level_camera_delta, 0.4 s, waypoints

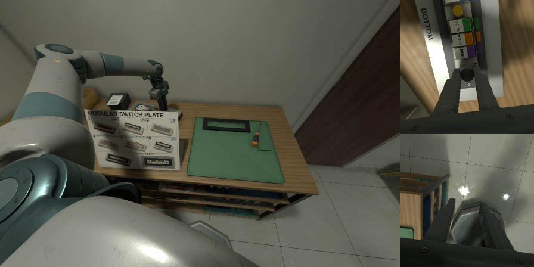R 602 424 10, 0 100 1, -12 0 -99, 44. L -228 572 676, 0 100 0, 34 0 94, 24. Base. Head 27 50. Camera 665, 0 77 64, 100 0 0

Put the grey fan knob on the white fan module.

R500500500500500500500 L501508499500500500476 B500500500 E496498
